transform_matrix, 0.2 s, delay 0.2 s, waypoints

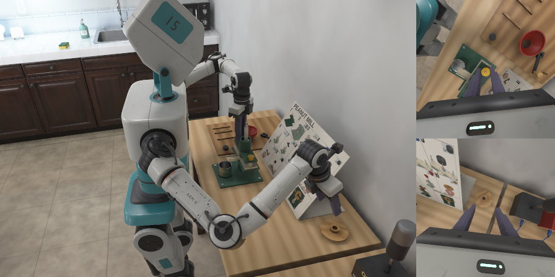R 572 -334 181, 39 16 -91, 36 -93 0, 60. L 365 129 149, -1 0 -100, 61 79 -1, 25. Base. Camera 170 -1033 924, 4 83 -56, 100 -7 -3
right matrix: 0.847 0.359 0.393 0.572 0.324 -0.933 0.156 -0.334 0.422 -0.005 -0.906 0.181; gripper: 0.060
left matrix: -0.790 0.613 -0.006 0.365 0.613 0.790 -0.003 0.129 0.003 -0.006 -1.000 0.149; gripper: 0.025
base: 0.000 0.000 0.000

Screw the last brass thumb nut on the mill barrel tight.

right matrix: 0.847 0.360 0.392 0.573 0.324 -0.933 0.155 -0.333 0.422 -0.004 -0.907 0.180
left matrix: -0.444 0.896 0.003 0.367 0.896 0.444 0.000 0.130 -0.001 0.002 -1.000 0.149; gripper: 0.039
base: -0.001 0.000 0.000
